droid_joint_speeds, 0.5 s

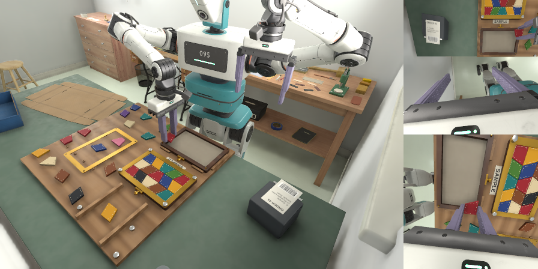R joints 114 5 -110 84 -63 77 -10, 444 23 58, -1 -1 -100, 99 -15 0, 38. L joints 142 62 -102 109 126 -114 53, 330 300 261, 0 0 -100, 0 -100 0, 128. Torso joints 346. Base. Camera 988 476 602, -69 -39 -61, -51 86 2

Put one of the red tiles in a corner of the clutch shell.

[-0.04, -0.05, -0.02, -0.03, -0.03, -0.04, 0.02, 0.71, 0.00, 0.01, 0.00, 0.00, 0.00, 0.00, 0.00, 0.00, 0.000, 0.000, 0.000, 0.000]
